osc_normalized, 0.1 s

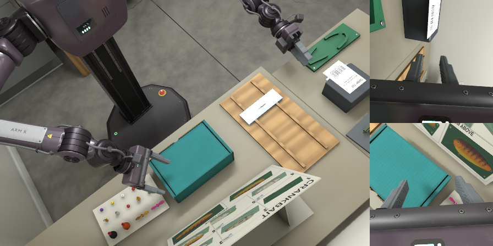R 617 -177 142, 50 39 -77, 62 -78 1, 85. L 650 450 103, 95 -18 -24, 24 -3 97, 30. Base. Camera 985 -203 1067, -43 18 -88, 67 72 -17

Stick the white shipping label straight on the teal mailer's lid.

[0.000, 0.000, 0.000, 0.000, 0.000, 0.000, -0.54, 0.036, 0.090, -0.033, 0.006, -0.009, 0.032, 0.46, 0.000, 0.000, 0.000]
